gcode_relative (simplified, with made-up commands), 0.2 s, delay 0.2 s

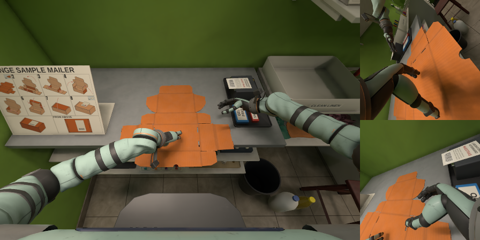R 507 -184 983, -19 92 -35, 89 1 -46, 54, tips 13 6 105, 18 73 105, 3 73 105. L 389 46 909, 30 16 -94, -47 88 0, 81, tips 13 11 103, 18 -89 104, 3 -90 105. Base. Head 0 54. Camera 70 -1 1525, 57 0 -82, 0 -100 0

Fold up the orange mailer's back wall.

T1 G91 G1 X16.1 Y3.1 Z-2.5 A0.3 B6.8 C0.2 S54.9
T2 G91 G1 X0.2 Y0.4 Z-0.1
